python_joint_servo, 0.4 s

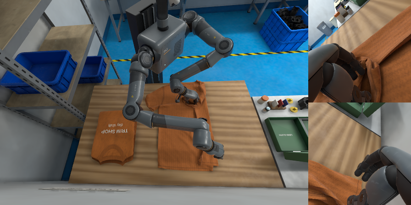R joints 43 65 -38 95 74 -62 4, 649 -295 132, -7 -3 -100, 88 47 -8, 40, tips 17 19 124, 26 75 125, 6 75 124, -15 75 121. L joints 90 11 -107 116 64 -103 169, 370 -59 22, 7 7 -100, -75 -66 -10, 34, tips 17 -22 124, 26 -72 125, 6 -72 125, -15 -72 121. Torso joints 594. Base. Camera 565 -568 957, -38 30 -87, 73 68 -8
right.servo_j([0.747, 1.133, -0.671, 1.651, 1.289, -1.088, 0.071])
right.gripper.move(0.040)
right.move_thumb(0.017, 0.019, 0.124)
right.move_index(0.026, 0.075, 0.125)
right.move_middle(0.006, 0.075, 0.124)
right.move_ring(-0.015, 0.075, 0.121)
left.servo_j([1.567, 0.195, -1.859, 2.025, 1.117, -1.801, 2.955])
left.gripper.move(0.034)
left.move_thumb(0.017, -0.022, 0.124)
left.move_index(0.026, -0.072, 0.125)
left.move_middle(0.006, -0.072, 0.125)
left.move_ring(-0.015, -0.072, 0.121)
torso.move(0.594)
base.move(0.000, 0.000, 0.000)

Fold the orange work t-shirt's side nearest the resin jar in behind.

right.move_thumb(0.017, 0.018, 0.124)
left.servo_j([1.566, 0.200, -1.864, 2.021, 1.111, -1.795, 2.950])
left.gripper.move(0.002)
left.move_thumb(0.019, -0.048, 0.117)
left.move_index(0.025, -0.057, 0.122)
left.move_middle(0.006, -0.063, 0.123)
left.move_ring(-0.014, -0.066, 0.121)
